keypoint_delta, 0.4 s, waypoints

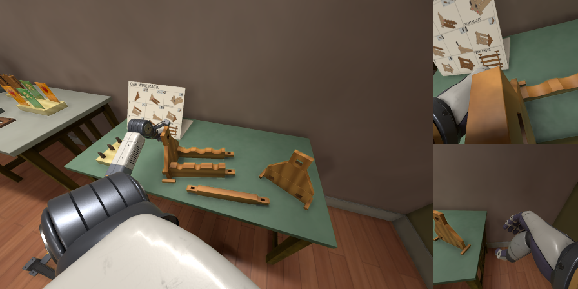R 554 353 80, -31 79 53, 62 -26 74, 53, tips 15 12 124, 21 80 126, 4 81 125, -13 81 122, -27 83 109. L -256 553 576, 29 96 -4, 13 -8 -99, 0, tips 16 -44 124, 24 -52 125, 6 -50 123, -10 -42 57, -22 -41 51. Base. Head 40 44. Camera 1421, 0 69 72, 100 0 0

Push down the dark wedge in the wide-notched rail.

R501502499496500497502498503t500500500i500500500m500500500r500500500l500499500 L501528500500500495500501495t501487495i498507497m500502499r499499499l500500500 B500500500
